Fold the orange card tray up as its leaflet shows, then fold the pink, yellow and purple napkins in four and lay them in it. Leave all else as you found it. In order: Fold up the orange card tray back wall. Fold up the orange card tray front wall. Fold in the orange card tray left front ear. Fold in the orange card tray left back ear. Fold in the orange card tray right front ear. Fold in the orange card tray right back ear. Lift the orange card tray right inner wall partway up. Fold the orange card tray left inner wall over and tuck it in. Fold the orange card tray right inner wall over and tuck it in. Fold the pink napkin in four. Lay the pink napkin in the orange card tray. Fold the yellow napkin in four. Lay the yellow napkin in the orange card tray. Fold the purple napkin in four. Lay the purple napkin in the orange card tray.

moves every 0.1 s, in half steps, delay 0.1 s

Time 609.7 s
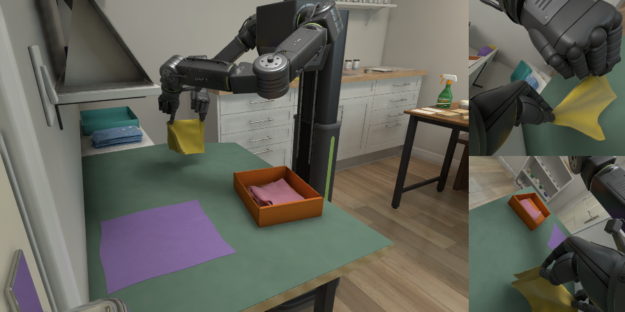C522 R475566502484598494531500405000t512536603i514547604m506537553r492536547l482535543e474540598 L450565494486599495531499405000t512466606i514455606m506462553r492464547l482465542e529524447

R501458504499492504500e475468498 L501456496499492504500
R500460502499492504500e473460498 L501458494499494504500
R500472502e478468500 L501470496
hold
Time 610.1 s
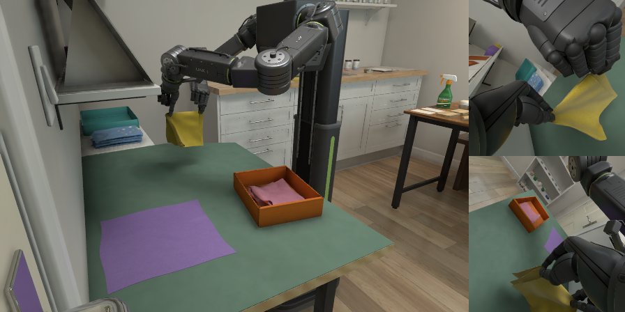C522 R474559503481598493535500406000t512536603i514547604m506537553r492536547l482535543e469534599 L449558493484599494535500406000t512466606i514455606m506462553r492464547l482465542e530521445

hold
hold
hold
hold
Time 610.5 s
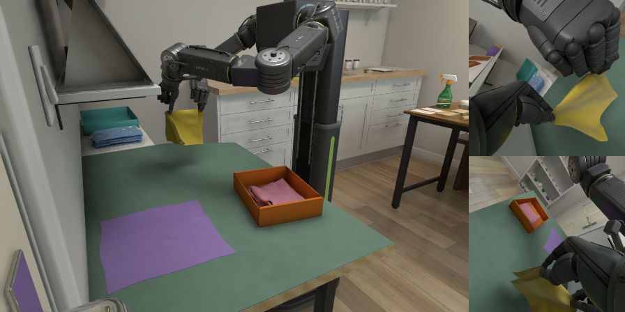C522 R474558503481598493536500407000t512536603i514547604m506537553r492536547l482535543e467532599 L449557493484598494535500406000t512466606i514455606m506462553r492464547l482465542e530521445

hold
hold
hold
B499503500
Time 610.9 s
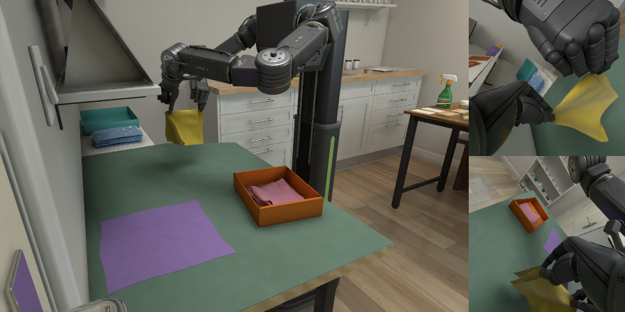C522 R474558503481598493536500407000t512536603i514547604m506537553r492536547l482535543e467532599 L449557493484599494535500406000t512466606i514455606m506462553r492464547l482465542e530521445

B496509499
B493518498
B490527497
B486536497
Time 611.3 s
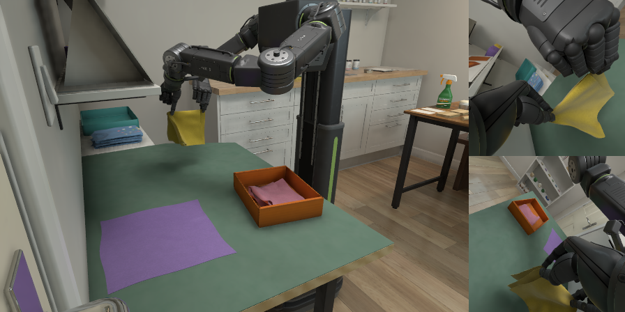C522 R477558500481598492535500407000t512536603i514547604m506537553r492536547l482535543e471532596 L453557490484599493535499406000t512466606i514455606m506462553r492464547l482465542e533521442

L505498495 B483543496
B481549495
B479555494
B477559494
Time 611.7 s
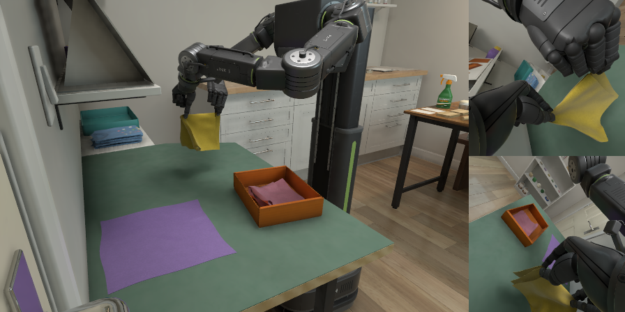C522 R492558486481598493534500406000t512536603i514547604m506537553r492536547l482535543e485532584 L467557477484599494534500406000t512466606i514455606m506462553r492464547l482465542e545521429

B476562494
B475564494
B475566493
B475565493
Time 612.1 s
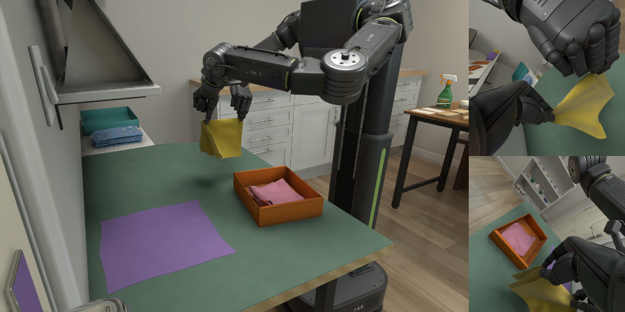C522 R511558467481598493533500405000t512536603i514547604m506537553r492536547l482535543e505532566 L486557458484599494532500405000t512466606i514455606m506462553r492464547l482465542e563521410

B475563494
B476560494
B478557494
B481551495
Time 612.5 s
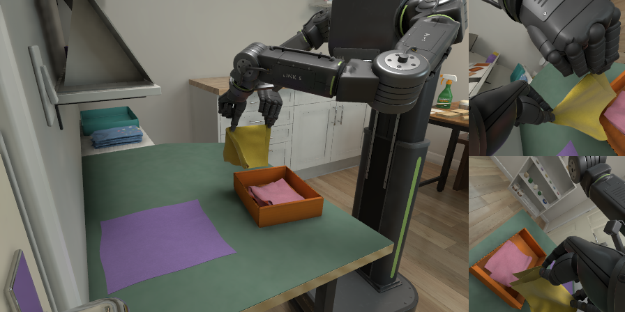C522 R530558448480598494531500405000t512536603i514547604m506537553r492536547l482535543e526532546 L505557439484598495530500405000t512466606i514455606m506462553r492464547l482465542e581521389

B483545496
B485538497
B488530497
B492521498
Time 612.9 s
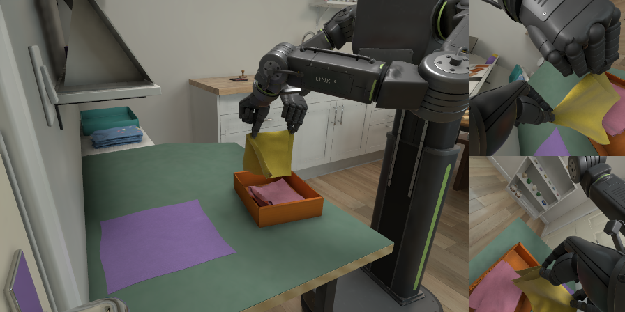C522 R543558434480598494530500404000t512536603i514547604m506537553r492536547l482535543e541532532 L517557426484599495529500404000t512466606i514455606m506462553r492464547l482465542e593521374

B495513498
hold
hold
hold
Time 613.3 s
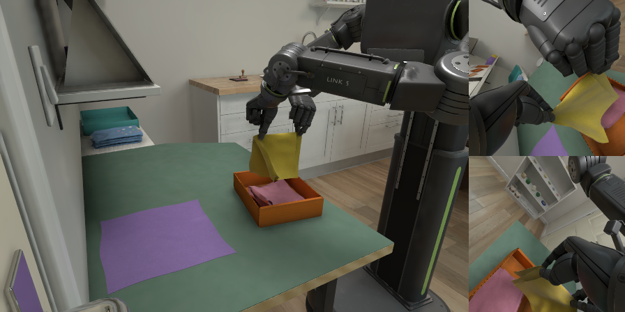C522 R546558431480598494529500404000t512536603i514547604m506537553r492536547l482535543e546532528 L520557423483598495528500404000t512466606i514455606m506462553r492464547l482465542e597521369

hold
hold
hold
hold
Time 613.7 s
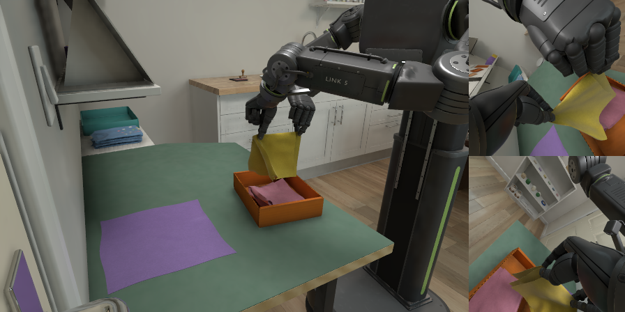C522 R545558431480598494529500404000t512536603i514547604m506537553r492536547l482535543e546532528 L520557423483598495528500404000t512466606i514455606m506462553r492464547l482465542e597521369

hold
hold
hold
hold
